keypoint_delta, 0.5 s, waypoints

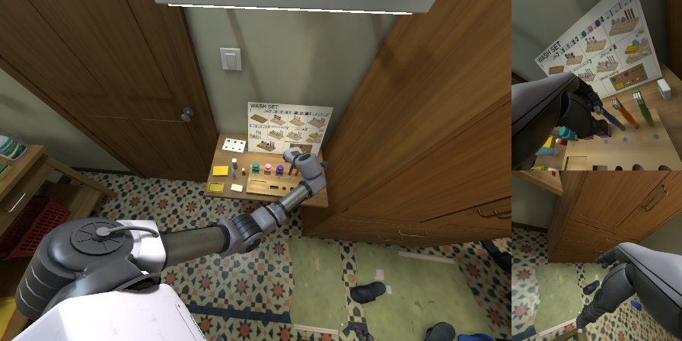R 310 772 -224, 0 100 0, 71 0 70, 96, tips 15 -12 123, 26 105 124, 5 106 125, -16 106 122, -40 102 103. L 183 690 442, 2 99 11, 20 11 -97, 23, tips 15 -27 124, 22 -66 125, 5 -66 125, -11 -40 66, -27 -38 59. Base. Head 45 60. Camera 856, 0 87 50, 100 0 0

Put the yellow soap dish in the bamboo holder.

R500500500t500500500i500500500r500500500 L440477508501501476498499515t500511500i501489500m500489500r500500500l500500500 B500500500
